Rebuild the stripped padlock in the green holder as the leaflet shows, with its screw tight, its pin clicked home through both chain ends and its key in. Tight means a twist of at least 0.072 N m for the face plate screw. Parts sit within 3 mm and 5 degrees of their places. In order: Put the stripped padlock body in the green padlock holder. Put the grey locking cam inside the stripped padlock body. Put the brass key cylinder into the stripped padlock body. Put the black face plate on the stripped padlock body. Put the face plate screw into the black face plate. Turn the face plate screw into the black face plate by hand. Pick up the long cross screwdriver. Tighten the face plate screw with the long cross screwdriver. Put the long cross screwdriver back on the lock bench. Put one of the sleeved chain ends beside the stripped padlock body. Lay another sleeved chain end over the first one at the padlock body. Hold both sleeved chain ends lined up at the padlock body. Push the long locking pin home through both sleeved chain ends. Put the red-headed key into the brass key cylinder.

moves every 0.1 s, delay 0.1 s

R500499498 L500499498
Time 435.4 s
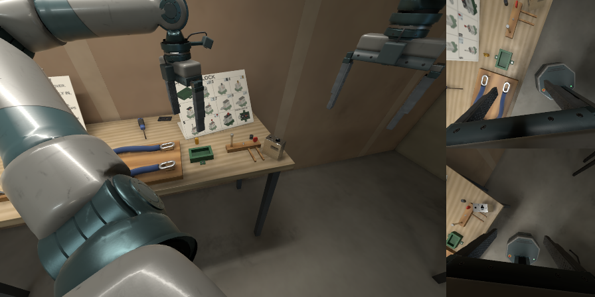C540 R586554349500600500567500426128e594502265 L470568364500600500567500426128e389508338 E548540

B501500502
B504501509
B508502518
B512504528
B515505537
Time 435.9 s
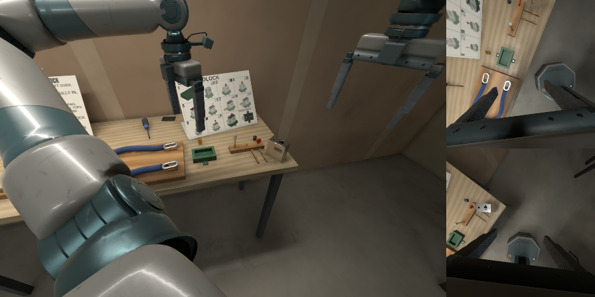C540 R586554349500600500567500426128e594502264 L470567364500600500567500426128e390508339 E548540

B519507546
B522507554
B525509561
B527510568
B530511573
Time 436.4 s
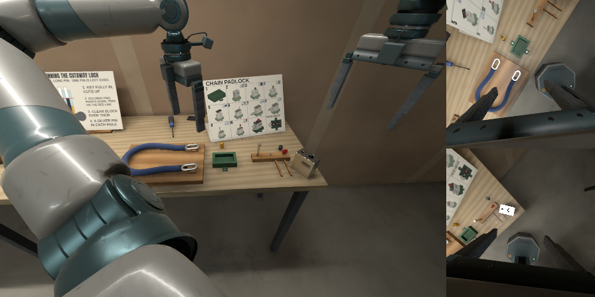C540 R586554349500600500567500426128e594503262 L470567364500600500567500426128e391508340 E548540

B532511578
B533512582
B534513585
B535513586
B535513587
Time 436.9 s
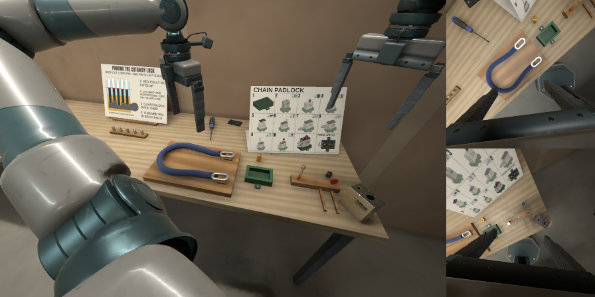C540 R585554349500600500567500426128e594502260 L470568364500600500567500426128e392508340 E548540

B535513586
B534513584
B533512581
B531511578
B530510573
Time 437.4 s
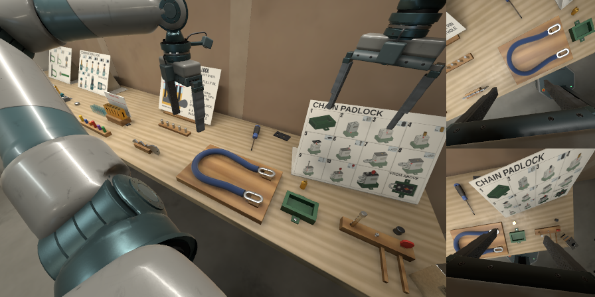C540 R585554348500600500567500426128e594502260 L470568364500600500567500426128e391508339 E548540

B527510567
B525509560
B521507553
B518506545
B515505536
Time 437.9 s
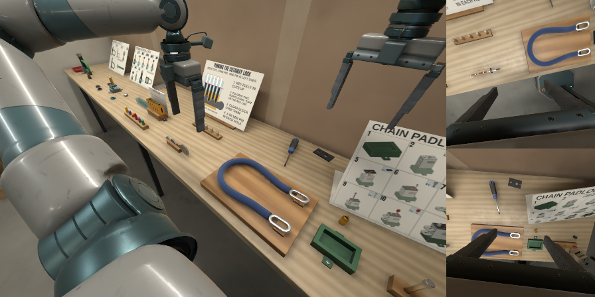C540 R586554348500600499567499426128e594502262 L470568364500600499567500426128e391508338 E548540

B512503527
B507502517
B503501508
hold
hold
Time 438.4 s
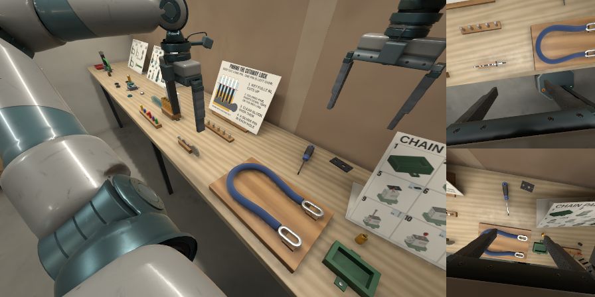C540 R586554348500600500567500426128e594502264 L470568364500600500567500426128e389508338 E548540

hold
hold
hold
hold
hold
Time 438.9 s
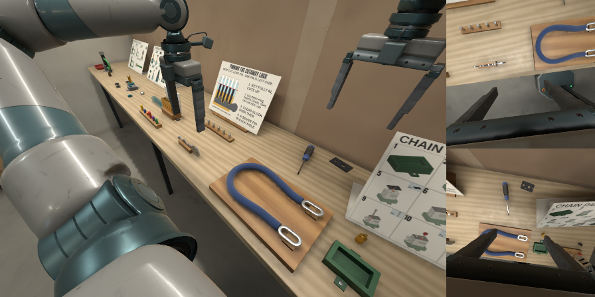C540 R586554349500600500567500426128e594502265 L470568364500600500567500426128e389508338 E548540

E499500
E485503
E457509
E421517
E389524
E370528
E368529
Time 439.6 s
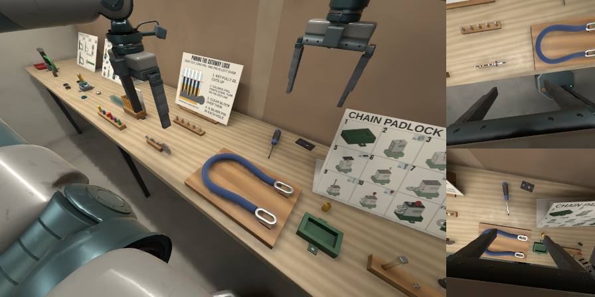C543 R553553367500600500584500445128e582501288 L437566353500600500584500445128e365507308 E534543

E382525
E412519
hold
hold
hold
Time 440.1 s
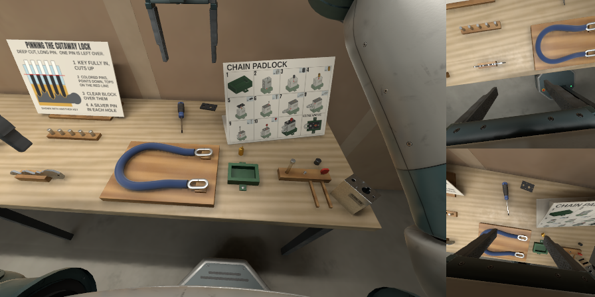C550 R471550376500600500600500498128e537499324 L380564302500600500600500498128e344504226 E502550

hold
hold
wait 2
R510501494500502500480 L500510499502502500500
R520503489500504500500 L499522499504503500500
R535508482500508500500 L498538499506505499500
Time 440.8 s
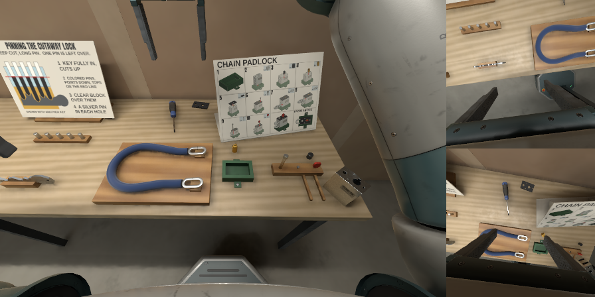C550 R467550375500600500600500501117e535498326 L378564299500600500600500501128e344505221 E500550

R546512476500510500500 L501546500508507499500
R554516472500512500500 L509549504508508500500
R557517470500512501500e568491496 L519545508507507500500
R554516472499511501500e561493493 L528534512505505500500
R549515475499510500500 L533523514502503500500
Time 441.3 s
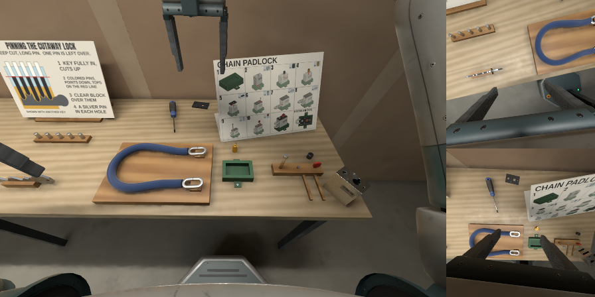C550 R485556366500600501599500487108e561494326 L379583301502599510600499491128e339518219 E500550

R541513478499509500500 L533514514501502501500
R532510483499508500500 L528508511e492527543
R525507486499506500500 L522503508500500500500e499503529
R521505488499504500500 L518500505e506476517
R520505488500504500500 L518499505e510462513
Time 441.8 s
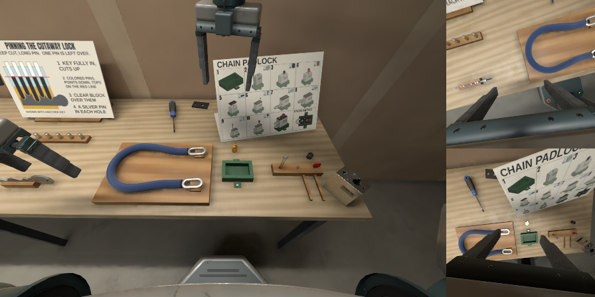C550 R501562358500600500596500474108e580492323 L391590306501599512599500488128e335529234 E500550

R519505489500504500500 L518499506499500500500e512456514
R520506489500504500500 L519498507e516454517
R528508486499506500500 L526497510498500500500e522448527
R539512481499508500500 L535495514498499500500
R549514475500511500500 L545494517497499500500e534447551
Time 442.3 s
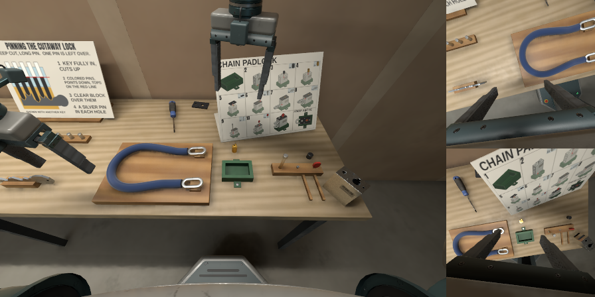C550 R510564353500600500595500468108e589492320 L399590309501599510599500489128e341510242 E500550

R555517472500512500500 L551493520497499500500e539452557
R557518470500513500500 L554493520497499499500
R556518470499513500500e552508473 L554493521497499499500
R556518469499513500500e552510470 L553493521497499499500
R557518470499512500500e551513468 L553493521496499500500e544480554
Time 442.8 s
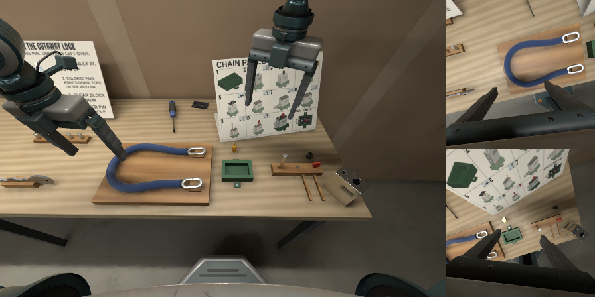C550 R531572343500600501588501452108e610495311 L418588318500600505600501490128e357488264 E500550

R558519470500512500500e552517466 L548494519e533496549
R557518470500512500500e551520464 L540494515497499499500e521507542
R557518470500513499500e550523462 L526496510e511509528
R556518469499513499500e548527459 Le504507515
R556518469499513499500e546531457
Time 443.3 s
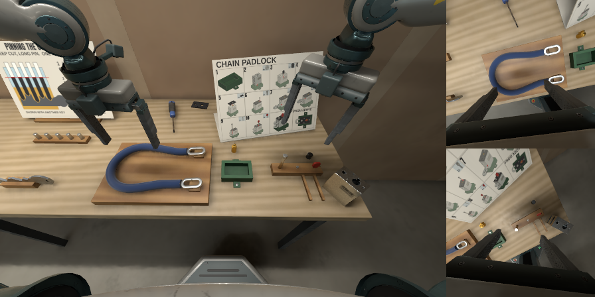C550 R555580330499600501577501437108e633502295 L437586325499600500600500491128e371484284 E500550

R556518469499513499500e546535453
R556518470500513499500e543538450 L500499499
R556519470500512499500e541543447
R552520473500511500500e534545449
R545521476499510500500
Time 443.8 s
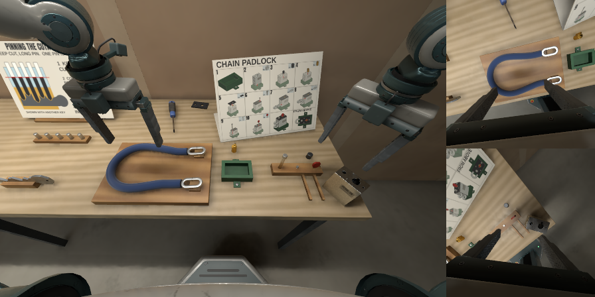C550 R580588318499600501564501423108e653517274 L438585326500600500600500492128e371485285 E500550

R532522483499507499500
R517523490
R506519496
R500510499500501499500
R499503499
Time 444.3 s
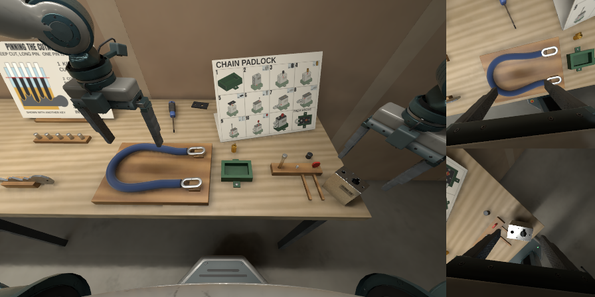C550 R592598312500600500556500417108e661531262 L438585326500600500600500492128e371485285 E500550

hold
hold
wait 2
L499499499
R499498499 L498499498
hold
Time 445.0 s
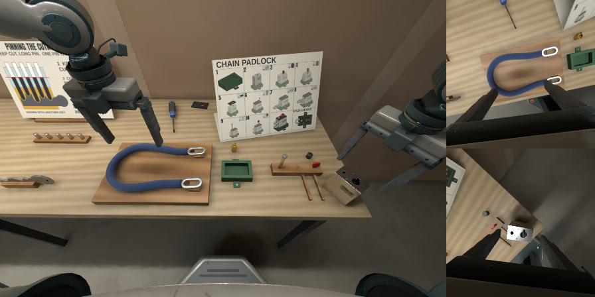C550 R593599312500600500556500417108e661532262 L438585326500600500600500492128e371485285 E500550

hold
L499499499
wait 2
R497502497500501500500
R495506496500502500500
R495515496
R496524497
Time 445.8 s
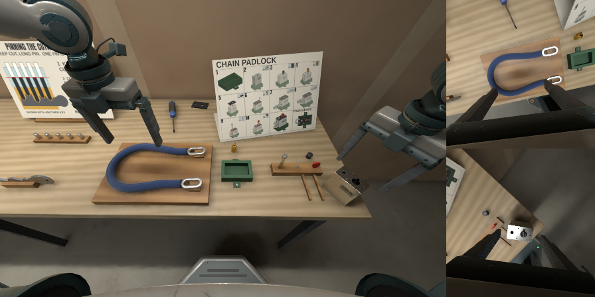C550 R592599312500600500555500417108e661531262 L437585326500600500600500492128e371485285 E500550

R498530498e501517506
R499531498e501517505
R500528499
R500524499
R500516499501500500500
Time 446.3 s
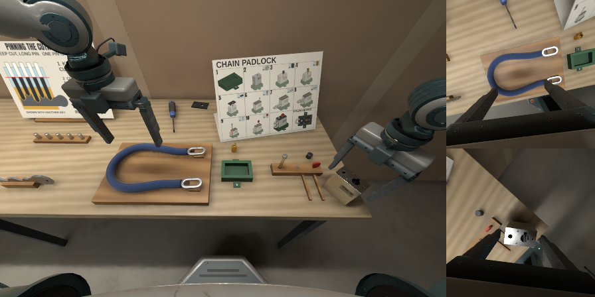C550 R591611311500600500554500416108e661537264 L437585326500600500600500492128e370485284 E500550

hold
hold
R499499499500500500460
R499499499500500500460
R499499499500500500460
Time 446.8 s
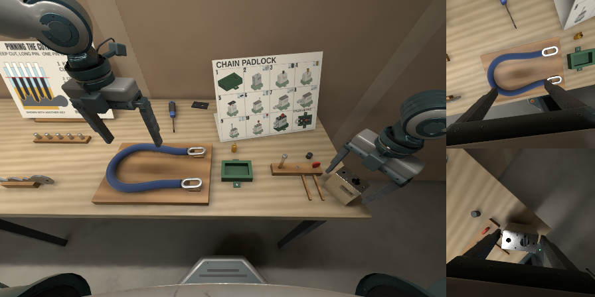C550 R591615311500600500554500416106e661538264 L437585326500600500600500492128e371485285 E500550

R500499499500500500460
R499499499500500500490
R499499499500500500490
R499499499500500500490
hold
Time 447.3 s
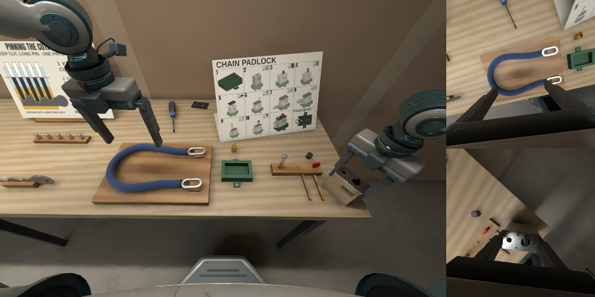C550 R591615311500600500554500416079e661538264 L437585326500600500600500492128e370485285 E500550

hold
hold
hold
R499493499
R499485499
R499470499
